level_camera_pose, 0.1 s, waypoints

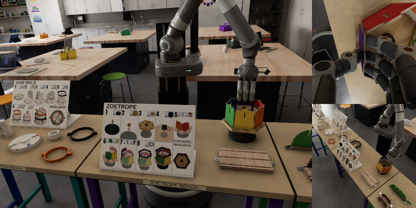R 434 485 1110, -5 99 -11, -34 -12 -93, 0, tips 0 -12 175, 30 9 178, 0 9 178, -30 10 178. Base. Camera 673, -3 40 91, 100 7 0
R608621527495599489466488407000t500500500i500500500m500500500r500500500 B500500500

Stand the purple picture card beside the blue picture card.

R608621527495599489466488407005t500496500i500504500m500504500r500504500
